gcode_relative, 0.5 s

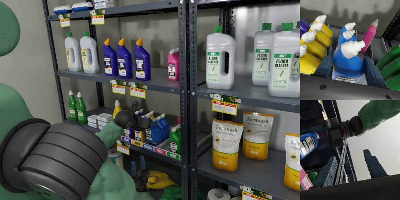R 712 -46 -1, 0 0 100, -97 26 0, 55. L 863 -58 146, 89 -23 -40, -25 -97 0, 55. Base. Camera -236 -583 642, 86 41 -29, 41 -91 -6

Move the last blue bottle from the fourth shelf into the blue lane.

T2 G91 G1 X11.4 Y2.6 Z-40.9 A0.5 B2.0 C-0.2 S45.1
